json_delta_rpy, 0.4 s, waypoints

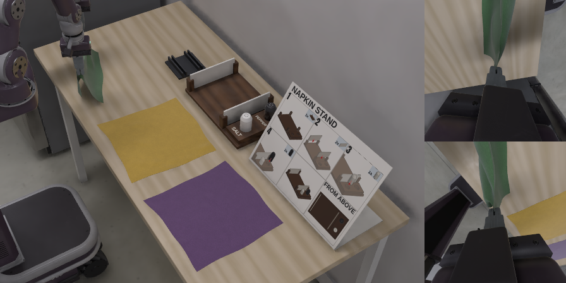R 319 -10 149, -1 -4 -100, 92 -40 0, 2. L 425 238 149, 1 3 -100, -91 41 0, 2. Base. Camera -115 -1573 1404, 37 59 -72, 85 -53 0

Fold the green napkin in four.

{"right": {"position": {"x": -45.9, "y": 21.7, "z": 21.0}, "rotation": {"roll": -0.2, "pitch": 0.6, "yaw": -11.0}, "grip": 0.06}, "left": {"position": {"x": 3.6, "y": 6.8, "z": 20.7}, "rotation": {"roll": 0.0, "pitch": 0.3, "yaw": -10.6}, "grip": 0.05}}
